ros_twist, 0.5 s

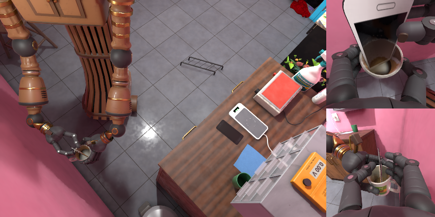R 572 1 798, 54 83 -13, 84 -55 -2, 22, tips 0 -21 145, 23 19 147, 0 19 147, -23 18 146. L 580 24 720, 44 -76 -48, -87 -50 0, 70, tips 0 45 145, 23 -38 146, 0 -42 146, -23 -42 147. Camera 801 362 1873, -39 5 -92, -2 100 6

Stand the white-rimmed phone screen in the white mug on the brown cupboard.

right_twist: {linear: {x: -0.051, y: -0.079, z: 0.013}, angular: {x: 0.00, y: 0.00, z: 0.00}}
right_gripper: {position: 0.023}
right_thumb: {thumb_x: 0.000, thumb_y: 0.000, thumb_z: 0.000}
right_index: {index_x: 0.000, index_y: 0.000, index_z: 0.000}
right_middle: {middle_x: 0.000, middle_y: 0.000, middle_z: 0.000}
right_ring: {ring_x: 0.000, ring_y: 0.000, ring_z: 0.000}
left_twist: {linear: {x: -0.002, y: 0.051, z: 0.036}, angular: {x: 0.00, y: 0.00, z: 0.09}}
left_gripper: {position: 0.055}
left_thumb: {thumb_x: 0.000, thumb_y: 0.000, thumb_z: 0.000}
left_index: {index_x: 0.000, index_y: 0.000, index_z: 0.000}
left_middle: {middle_x: 0.000, middle_y: 0.000, middle_z: 0.000}
left_ring: {ring_x: 0.000, ring_y: 0.000, ring_z: 0.000}
